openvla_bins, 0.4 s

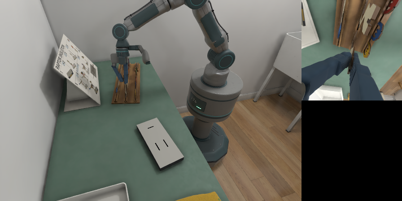R -142 -104 915, 1 92 39, 100 -2 3, 3. Camera 649, 0 -75 -66

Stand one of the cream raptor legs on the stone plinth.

129 107 108 128 128 128 0
